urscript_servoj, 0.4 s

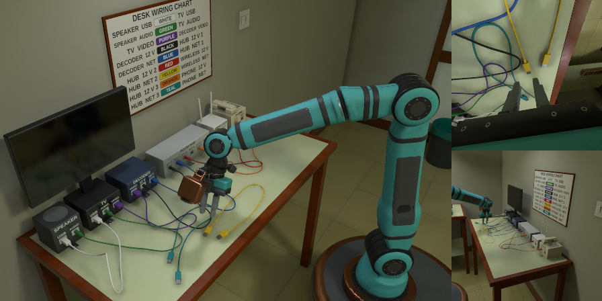R joints 8 2 109 21 61 -74, 695 -20 82, 20 29 -94, -83 55 0, 25. Base. Camera 723 928 915, -8 -84 -54, -100 9 0
servoj([0.1432, 0.0356, 1.9109, 0.3720, 1.0598, -1.2899])
rq_move(196)
set_base([0.000, 0.000, 0.0000])

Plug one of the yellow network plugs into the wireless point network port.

servoj([0.1335, 0.0476, 1.9120, 0.3711, 1.0744, -1.3543])
set_base([0.000, 0.000, -0.0001])
